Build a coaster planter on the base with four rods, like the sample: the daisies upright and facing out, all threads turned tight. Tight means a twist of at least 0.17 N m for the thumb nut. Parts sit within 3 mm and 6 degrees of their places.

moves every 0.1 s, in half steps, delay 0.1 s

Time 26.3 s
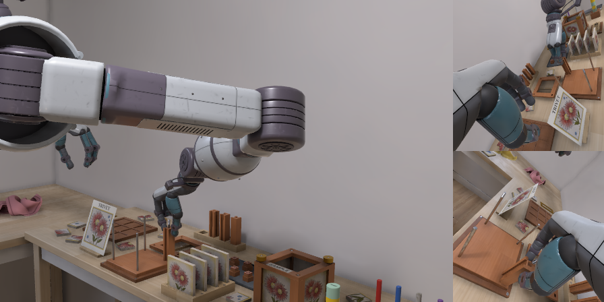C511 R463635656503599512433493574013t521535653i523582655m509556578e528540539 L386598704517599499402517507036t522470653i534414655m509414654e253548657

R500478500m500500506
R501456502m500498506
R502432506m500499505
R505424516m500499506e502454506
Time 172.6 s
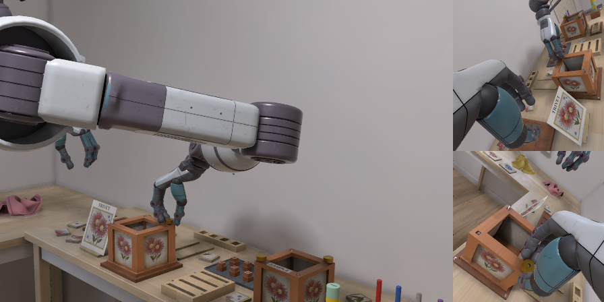C511 R464627656499600502416498554027t521534653i534582654m509582654e525548542 L386598704517599499402517507036t522470653i534414655m509414654e253548657

R500502503499404498500e458512592
R499500506499394498500
R499498506498390497500e442486617
R498502504498388497500
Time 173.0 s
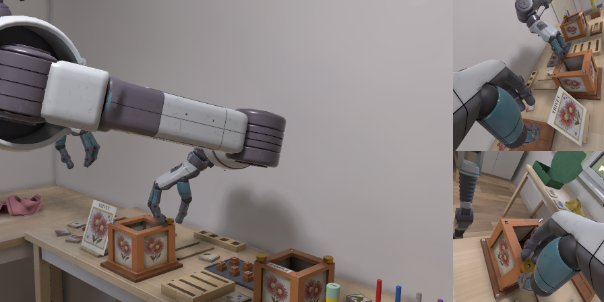C511 R464627656497600501401497489027t521534653i534582654m509582654e517552558 L386598704517599499402517507036t522470653i534414655m509414654e253548657

R500500503496388495500e436474606
R498500501496414495500
R498498501496458495500
R502500499
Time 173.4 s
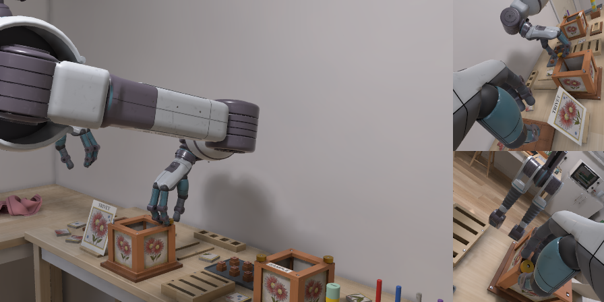C511 R463628657497600499435497424027t521534653i534582654m509582654e505549578 L386598704517599499402517507036t522470653i534414655m509414654e253548657

hold
hold
hold
R502502503t500502500m500499500
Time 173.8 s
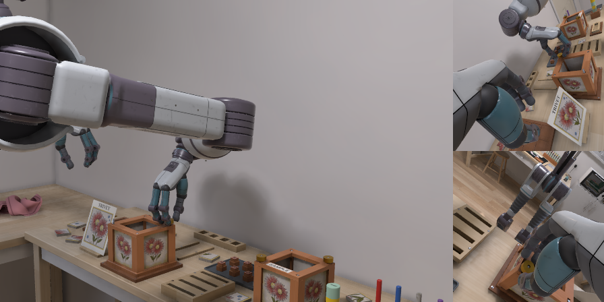C511 R464628657498600498439497421027t521534653i534582654m509582654e504548579 L386598704517599499402517507036t522470653i534414655m509414654e253548656

Rt500505500i499496500m500496500
Ri499493500m500492500
R503500500500502500500t500505500i500491500m500496500
R503500500500522500500t500504500i500496500m500501500
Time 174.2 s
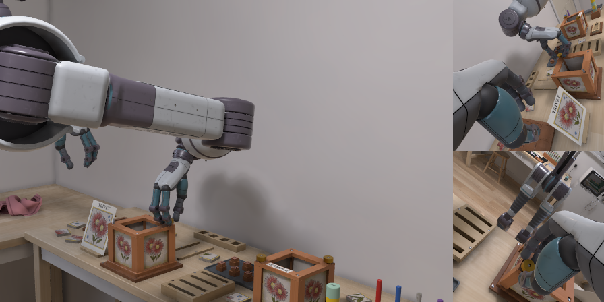C511 R464628657499600498439497421021t521538653i534579654m509579654e504548580 L386598704517599499402517507036t522470653i534414655m509414654e253548657

R503502500500548500500t500504500i500502500e526506465
R503502498502578499500t500505499i499497499m500496499
R503500498503600500500t502517494i498490497m499488496e559516407
R502498496502612503500t504528488i497482494m499483493
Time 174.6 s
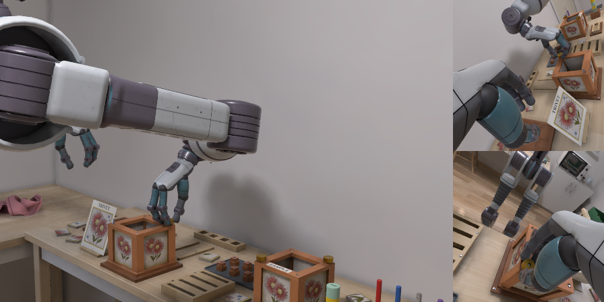C511 R464628657499600498417499445017t521541653i534577655m509580655e509550573 L386598704517599498402517507036t522470653i534414655m509414654e253548656

R502498496502612503500t504532486i497481493m499483492e559508385
R500498497502606503500i497481493m499484493
R500496497504596502500t504530487e544482404
R499496498504584502500e537462427
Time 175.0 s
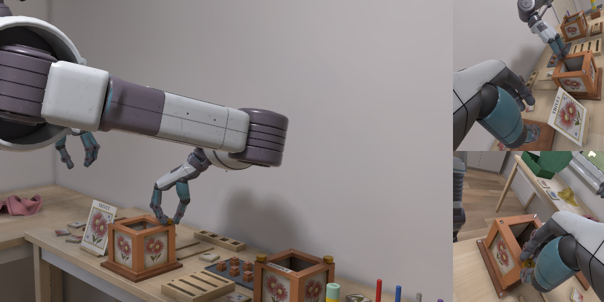C511 R464628656499600499401499512011t521544652i534575654m508577654e521551551 L386598704517599499402517507036t522470653i534414655m509414654e253548656

R500498500503570500500t504528489i496483494m500485494e527450453
R500498500503560500500t504527489i496484494m500486494
R500498500503554500500t503525490i496485495m500487495e515456478
R500498500501554502500t503524491i497486495m500488495e511474479
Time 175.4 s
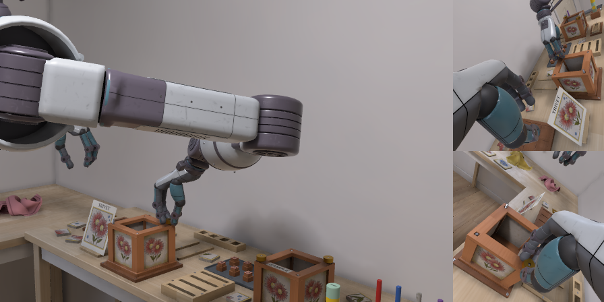C511 R464628656499600500426499568011t521544652i534574654m508576654e527543541 L386598704517599499402517507036t522470653i534414655m509414654e253548656

R500498500501554502500t503523491m500489495e506516469
R498498501503554500500t502522492e500564462
R497498500503554500500t502521492i497486495e493588462
R500498500502558499500i497487496m500490496
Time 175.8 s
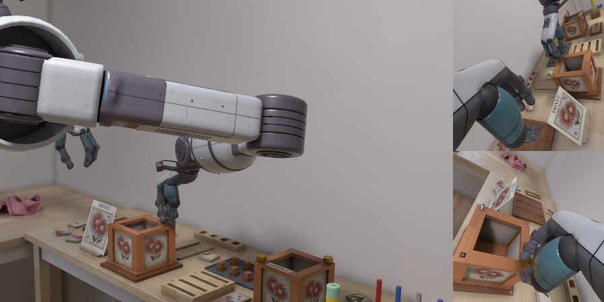C511 R463628656499600501458499591011t522543652i534574654m508576654e528545535 L386598704517599498402517507036t522470653i534414655m509414654e253548657

R498498501500568497500
R498498501500576497500i497486495
R498498501502586499500
R500498503502600499500e454574549
